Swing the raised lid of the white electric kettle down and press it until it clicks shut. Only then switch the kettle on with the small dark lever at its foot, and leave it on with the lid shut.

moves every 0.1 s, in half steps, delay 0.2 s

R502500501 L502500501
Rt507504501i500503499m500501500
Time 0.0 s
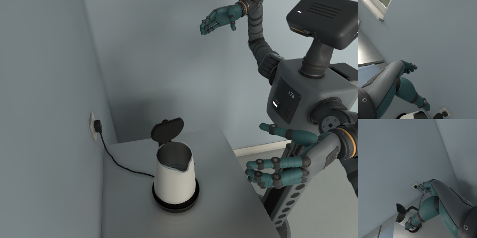C541 R535571465469533411407508536096t515488623i521606624m504606625r487607622l472604602e596610527 L539582326412520543543498590096t515512623i521394624m504394625r487393622l472396602e620629305

Rt537527501i501509496m500509499r500504499
Rt557557487i503525486m500522495r499513495l497504497
Rt548580466i505530479m500538483r497528485l494509493
Rt508585454i504526478m500534480r496530480l490516486
Rt485558465m501520484l491516485
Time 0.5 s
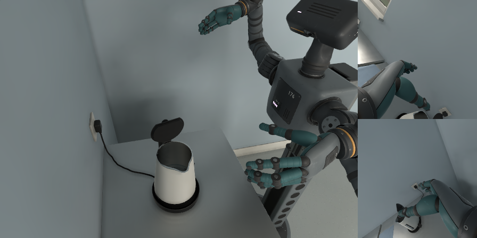C541 R535571465469533411407509536087t555515623i522616620m504618624r487612620l471605602e596610527 L539582326412520543543498590096t515512623i521394624m504394625r487393622l472396602e620629305

Rt480528484i501505495m501508492r498509492l495507493
Rt489508497i499500500m500501499l498502497
Rt495494506i493477517m499474518r500489509l499498501
Rt492479512i490443526m499427520r502447521l502476513
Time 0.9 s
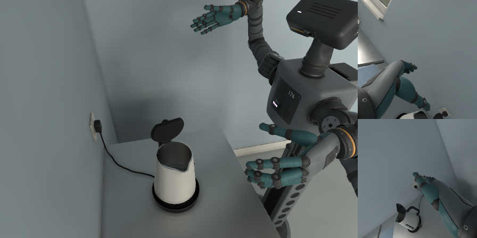C541 R535571465469533411407509536031t563599577i526639602m505652603r483643600l461620589e596610527 L539582326412520543543498590096t515512623i521394624m504394625r487393622l472396602e620629305

Rt483465510i494423517m501402484r506409498l510438506
Rt472457500i499438503m503427453r507417457l515427475
Rt474465493i501467496m502469458r504456451l512452458
Rt483479494m501494483l507485468
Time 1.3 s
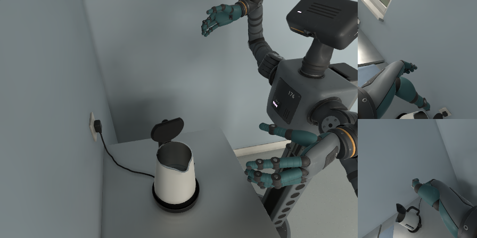C541 R535571465469533411407509536000t549581588i516582629m504574620r487583619l466586605e596610527 L539582326412520543543498590096t515512623i521394624m504394625r487393622l472396602e620629305

Rt491491496i500495498m500499494l503499488
Rt498497499m500500496r500501495l501500495
R495506493502498505500t498498499i500499500l500501496
R483516480507492513500
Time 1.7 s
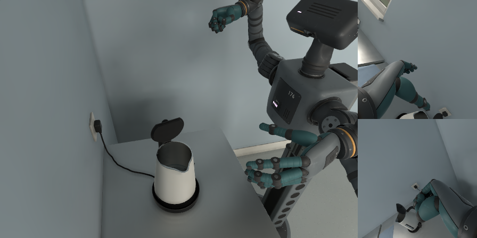C541 R535571465469533411407509536000t523546581i517549625m506544577r490539570l478538563e596610527 L539582326412520543543498590096t515512623i521394624m504394625r487393622l472396602e620629305

R470528467513488518500t498499499
R456536458515486523500
R453542452516484526500
R454542450517482529500
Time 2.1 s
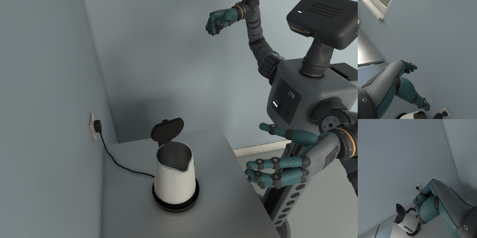C541 R531575461471536411405499531000t521544580i517548625m506544575r490541566l477539560e597611527 L539582326412520543543498590096t515512623i521394624m504394625r487393622l472396602e620629305

R454542450519482530500 L504498500
R454542450517482529500
R454542450517484529500
R456542449517484529500
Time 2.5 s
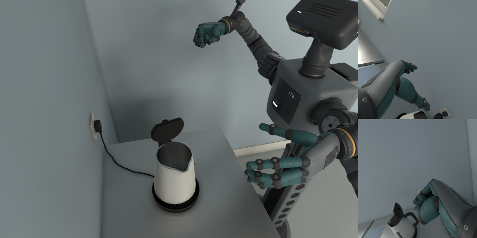C541 R520584450475542413404476516000t521544580i517548625m506544575r490541566l478539560e594610528 L539582326412520543543498590096t515512623i521394624m504394625r487393622l472396602e620629305

R457542447518484527500
R456542449518484527500
R457542447517482529500
R460542446517482529500
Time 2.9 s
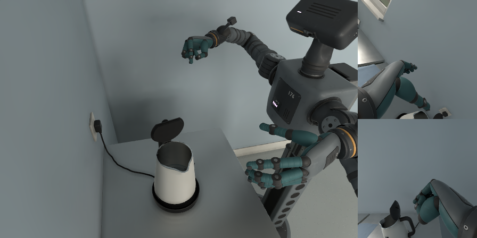C541 R510594439477549416410456499000t521544580i517548625m506544575r490541566l478539560e583607527 L539582326412520543543498590096t515512623i521394624m504394625r487393622l472396602e620629305

R461542445519484530500
R462542445519484530500
R465542445518484527500
R467540441516484526500
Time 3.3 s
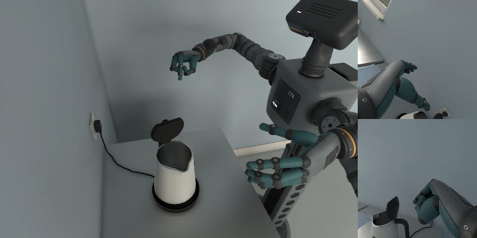C541 R500604427477555420423439480000t521544580i517548625m506544575r490541566l478539560e568607522 L539582326412520543543498590096t515512623i521394624m504394625r487393622l472396602e620629305

R471540438518482527500
R476540436517482529500e442490455 Le500498500
R487534442514486525500e450492457
R497526452513488520500e462500463
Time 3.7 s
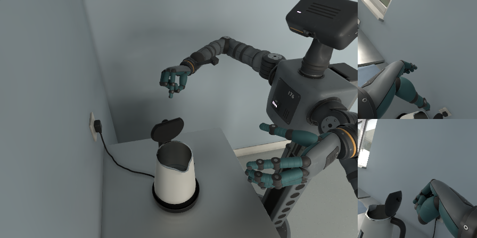C541 R492614413476562425441429461000t521544580i517548625m506544575r490541566l478539560e554608514 L539582326412520543543498590096t515512623i521394624m504394625r487393622l472396602e620629305

R504518464510492516500e471504472
R508512475507494513500e480508481
R507506486e488510487
Re497506492
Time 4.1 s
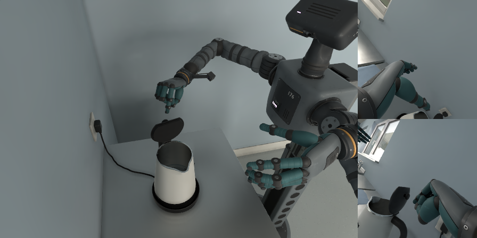C541 R490620402473565429457426449000t521544580i517548625m506544575r490541566l478539560e546608507 L539582326412520543543498590096t515512623i521394624m504394625r487393622l472396602e620629305

R502498501500500500500
R504498502
hold
hold
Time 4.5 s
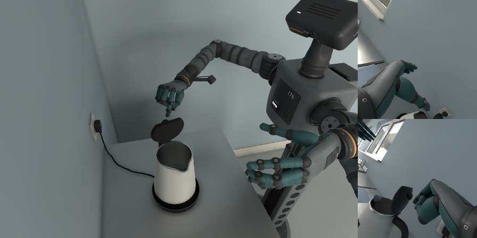C541 R490621400472565430460425447000t521544580i517548625m506544575r490541566l478539560e544609505 L539581326412520543543498590096t515512623i521394624m504394625r487393622l472396602e620629305

R513498491
R528494476500498500500e491546487
R533494465e487552478
R528500462e485546472
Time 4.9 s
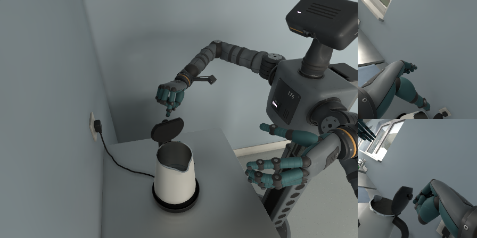C541 R491621399472565430460425447000t521544580i517548625m506544575r490541566l478539560e544611505 L539582326412520543543498590096t515512623i521394624m504394625r487393622l472396602e620629305

R524504461e483540467
R521506462e483532467
R522512460e485536463
R524520456e487540460
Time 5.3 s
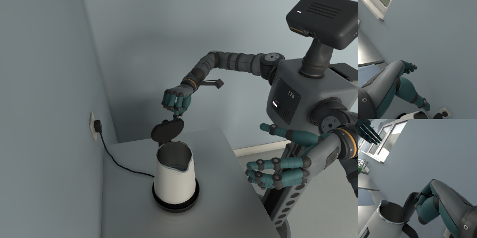C541 R497621390473565429460426446000t521544580i517548625m506544575r490541566l478539560e541621499 L539582326412520543543498590096t515512623i521394624m504394625r487393622l472396602e620629305

R523528458
R521536462
R518544469
R516550477
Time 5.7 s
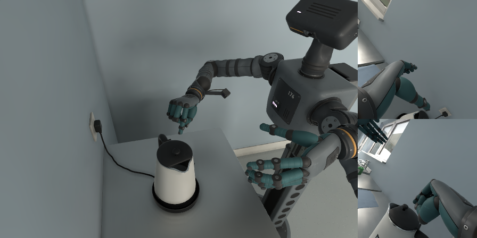C541 R501625381473565429460426446000t521544580i517548625m506544575r490541566l478539560e538629491 L539582326412520543543498590096t515512623i521394624m504394625r487393622l472396602e620629305

R512548486
R506538492
R503530499
R503524504
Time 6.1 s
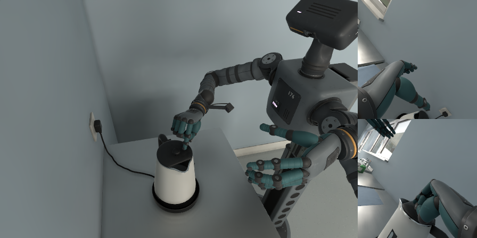C541 R504636375473565429460426447000t521544580i517548625m506544575r490541566l478539560e540639485 L539582326412520543543498590096t515512623i521394624m504394625r487393622l472396602e620629305

R503518504
hold
Ri501495499
hold
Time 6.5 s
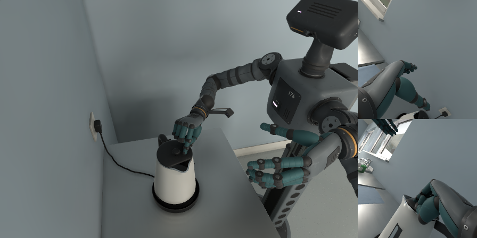C541 R505639374472564429461425447000t521544580i517552626m506544575r490541566l478539560e542643485 L540581326412520543543498590096t515512623i521394624m504394625r487393622l472396602e620629305

hold
R499500502
R501476503
R509460518i501494498
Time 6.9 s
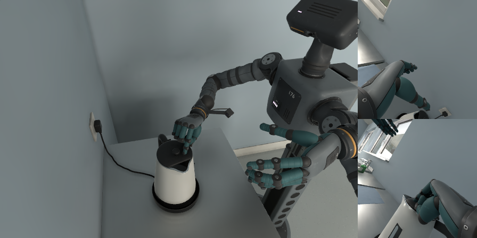C541 R505639374472564428461424447000t521544580i517552626m506544575r490541566l478539560e542643485 L539582326412520543543498590096t515512623i521394624m504394625r487393622l472396602e620629305

R522456540502502501500i500497499
R532474565503504499500i500501500
R535500582501504498500
R527532581501504498500
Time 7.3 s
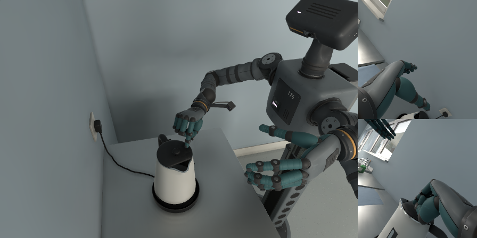C541 R507633378472566430460426446000t521544580i518546624m506544575r490541566l478539560e541638489 L539582325412520543543498590096t515512623i521394624m504394625r487393622l472396602e620629305

R519562565503504499500i500499500
R510584547504504497500
R504596531504504497500i500499500
R502598519503504499500i500501500
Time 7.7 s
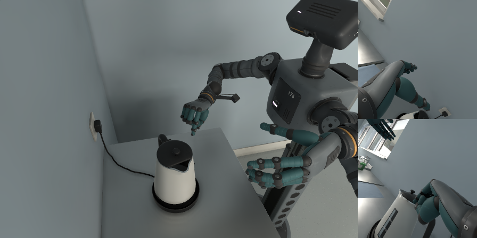C541 R512639394470567432457427447000t521544580i518548624m506544575r490541566l478539560e552638504 L539581326412520543543498590096t515512623i521394624m504394625r487393622l472396602e620629305

R499598511503506499500
R499590506503506499500
R500576500503504499500
R499558497503502499500i499502501
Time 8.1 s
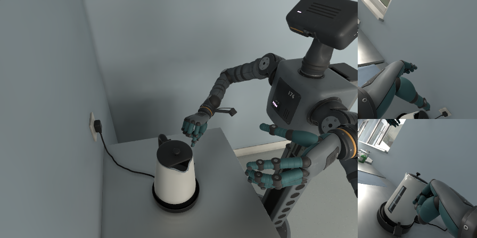C541 R512660399469569435454429447000t521544580i518546624m506544575r490541566l478539560e563648505 L539582326412520543543498590096t515512623i521394624m504394625r487393622l472396602e620629305

R500540500
R502524501501502498500
hold
R501500503
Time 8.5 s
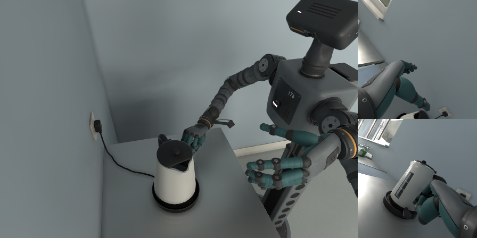C541 R512674399468570436453430447000t521544580i517547624m506544575r490541566l478539560e569655502 L539582326412520543543498590096t515512623i521394624m504394625r487393622l472396602e620629305

hold
hold
hold
hold
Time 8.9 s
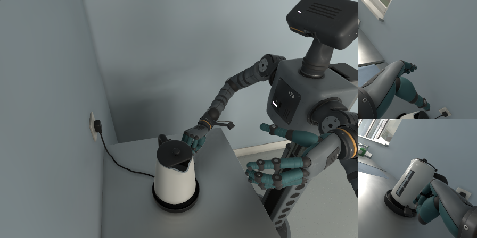C541 R512675399468570437452430447000t521544580i517547624m506544575r490541566l478539560e569655501 L539582326412520543543498590096t515512623i521394624m504394625r487393622l472396602e620629305

R503498504
hold
hold
R501502503
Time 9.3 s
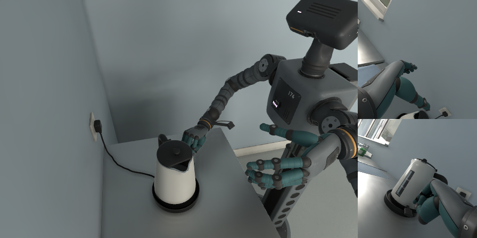C541 R512675399468570437452430447000t521544580i517547624m506544575r490541566l478539560e569655501 L539582326412520543543498590096t515512623i521394624m504394625r487393622l472396602e620629305

R504518502
R505534503
R504534502
R504530502
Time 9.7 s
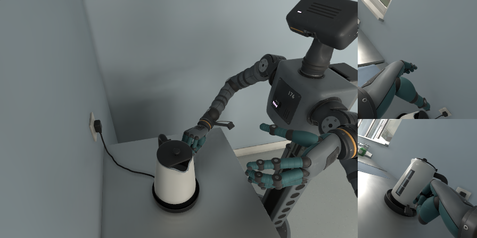C541 R512677399468570437452430447000t521544580i517547624m506544575r490541566l478539560e570656501 L539582326412520543543498590096t515512623i521394624m504394625r487393622l472396602e620629305

R504526502
R502520501
hold
hold
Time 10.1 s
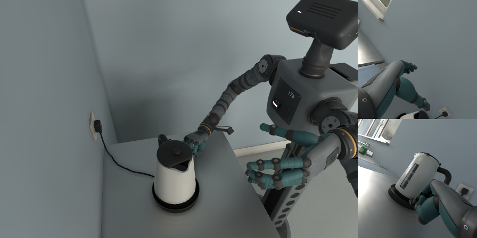C541 R513683399468570436452430447000t521544580i517548624m506544575r490541566l478539560e573659499 L539582326412520543543498590096t515512623i521394624m504394625r487393622l472396602e620629305

hold
R501476503
R503450504
R509438513
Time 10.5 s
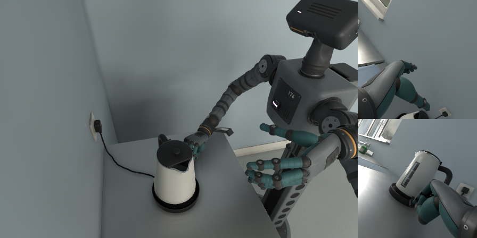C541 R512685399468570437452430447000t521544580i517548624m506544575r490541566l478539560e573660498 L539582326412520543543498590096t515512623i521394624m504394625r487393622l472396602e620629305

R515438523
R520432532e491452545
R524430541
R529432548
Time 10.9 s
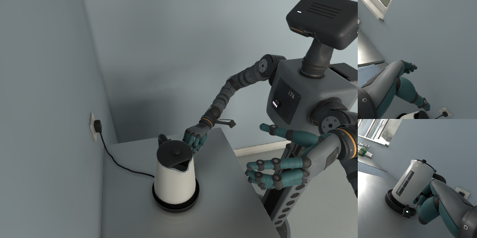C541 R514673401468571437452430447000t521544580i517548624m506544575r490541566l478539560e571654504 L539582326412520543543498590096t515512623i521394624m504394625r487393622l472396602e620629305

R531438549
R529452541
R521468530
R512484517
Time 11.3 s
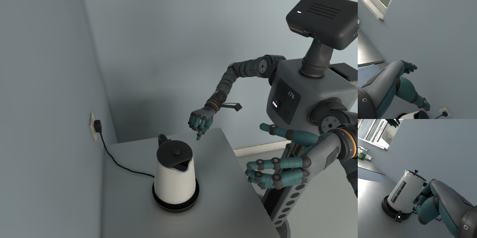C541 R520658411468570437452430447000t521544580i517548624m506544575r490541566l478539560e573640516 L539582326412520543543498590096t515512623i521394624m504394625r487393622l472396602e620629305

hold
hold
hold
Ri500501500
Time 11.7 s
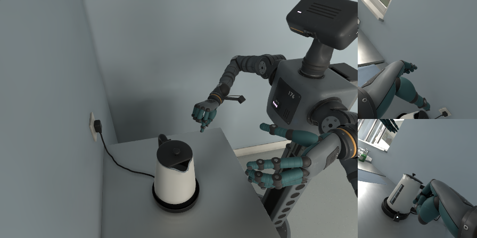C541 R523653415468570437452430447000t521544580i517548624m506544575r490541566l478539560e576635519 L539582326412520543543498590096t515512623i521394624m504394625r487393622l472396602e620629305

Rt500500508i499509503m500500504r500499501
Rt498493528i499528505m499503521r499498513l501498505
Rt496470542i500541503m498525542r498507537l501500526
Rt495451533i503545497m498548542r497544552l497525546
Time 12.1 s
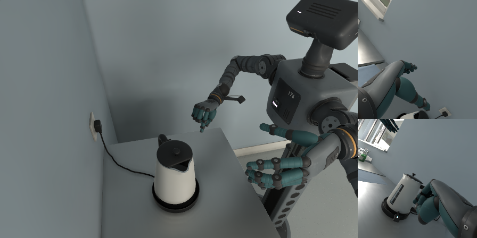C541 R522654415468570437452430447000t521544582i517550625m506544576r490540567l478539560e576635519 L539582326412520543543498590096t515512623i521394624m504394625r487393622l472396602e620629305

Rt497454513i504528496m499556525r498561539l492559537
Ri504515496r499549514l493559514
Rt499489497m500517500r501522500l498537495
Ri501503499r500512498l501515494
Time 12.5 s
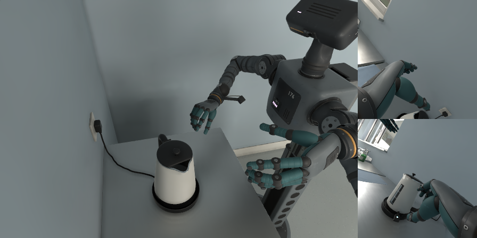C541 R522654415468570437452430447081t516499626i519600626m504589625r487579623l473565608e576635519 L539582326412520543543498590096t515512623i521394624m504394625r487393622l472396602e620629305

Rm500502500
Rt500499500
hold
hold
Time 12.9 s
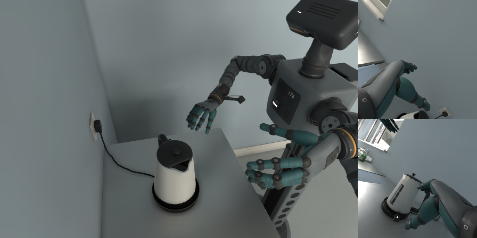C541 R522654415468570437452430447096t515488623i521603625m504606625r487605622l472604602e576635519 L539582326412520543543498590096t515512623i521394624m504394625r487393622l472396602e620629305

hold
hold
hold
hold
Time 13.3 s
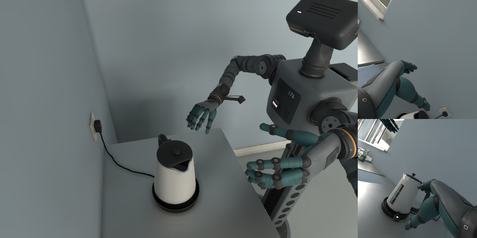C541 R522654415468570437452430447096t515488623i521604625m504606625r487606622l472604602e576635519 L539582326412520543543498590096t515512623i521394624m504394625r487393622l472396602e620629305

hold
hold
hold
hold
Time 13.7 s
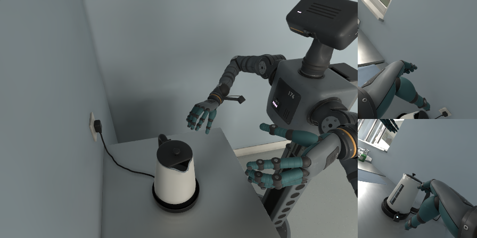C541 R522654415468570437452430447096t515488623i521604625m504606625r487606622l472604602e576635519 L539582326412520543543498590096t515512623i521394624m504394625r487393622l472396602e620629305

hold
hold
hold
hold
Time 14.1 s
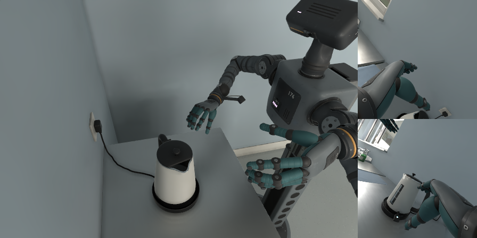C541 R522654415468570437452430447096t515488623i521604625m504606625r487606622l472604602e576635519 L539582326412520543543498590096t515512623i521394624m504394625r487393622l472396602e620629305

hold
hold
hold
hold
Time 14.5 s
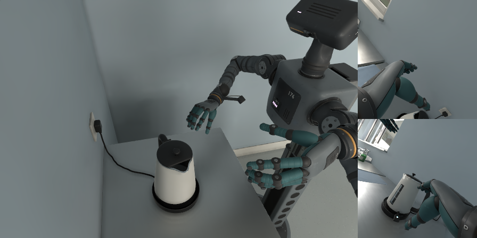C541 R522654415468570437452430447096t515488623i521604625m504606625r487606622l472604602e576635519 L539582326412520543543498590096t515512623i521394624m504394625r487393622l472396602e620629305

done
